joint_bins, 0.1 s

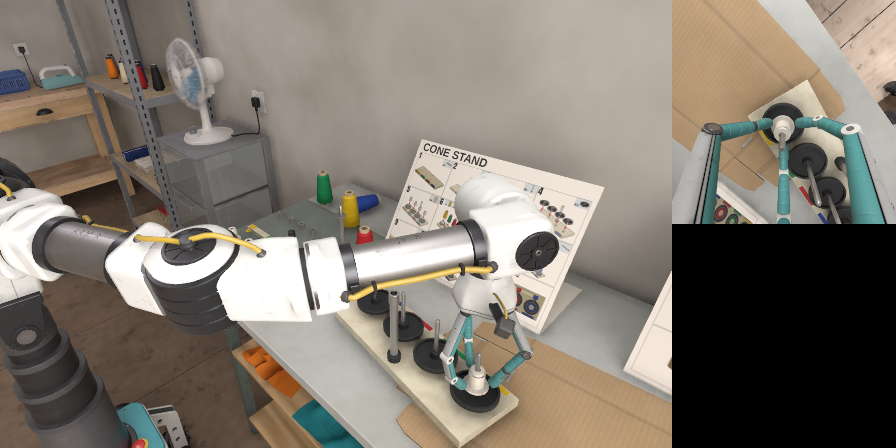R joints 91 71 -78 39 -99 93 38, 519 -736 75, 0 -3 -100, -32 95 -3, 39, tips 0 -26 199, 23 13 199, -23 13 199. Torso joints 287. Base. Camera 73 -961 630, 55 67 -50, 75 -66 -6

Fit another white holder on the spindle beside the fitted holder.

133 127 128 127 125 133 127 57 128 128 128 128 128 128 128 128 128 128 128 128 128
